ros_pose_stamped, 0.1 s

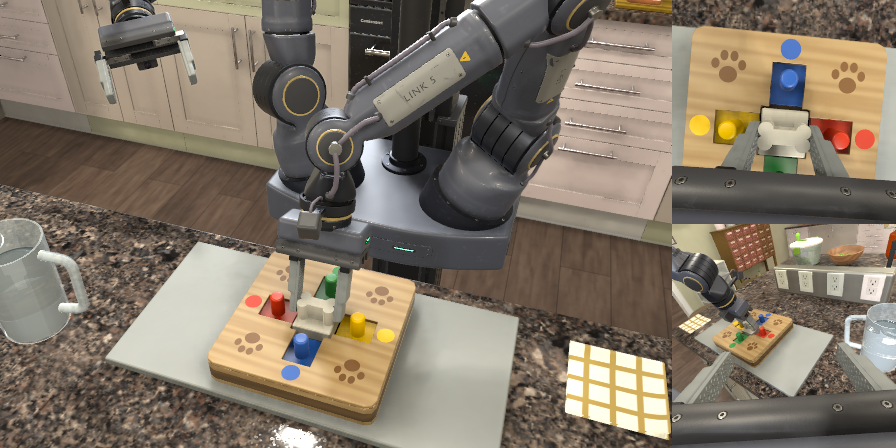R 290 -318 256, 71 62 -34, 63 -77 -10, 110. L 463 13 73, 34 2 -94, 3 -100 -1, 50. Camera 970 233 662, -73 -28 -63, -35 94 -1
right_pose: {position: {x: 0.2897, y: -0.3181, z: 0.2557}, orientation: {x: -0.781, y: -0.248, z: -0.525, w: 0.230}}
right_gripper: {position: 0.1100}
left_pose: {position: {x: 0.4628, y: 0.0132, z: 0.0733}, orientation: {x: -0.985, y: -0.016, z: -0.171, w: 0.006}}
left_gripper: {position: 0.0499}

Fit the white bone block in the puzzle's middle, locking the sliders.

right_pose: {position: {x: 0.2895, y: -0.3181, z: 0.2558}, orientation: {x: -0.781, y: -0.248, z: -0.526, w: 0.231}}
left_pose: {position: {x: 0.4624, y: 0.0132, z: 0.0728}, orientation: {x: -0.985, y: -0.016, z: -0.171, w: 0.006}}
left_gripper: {position: 0.0615}
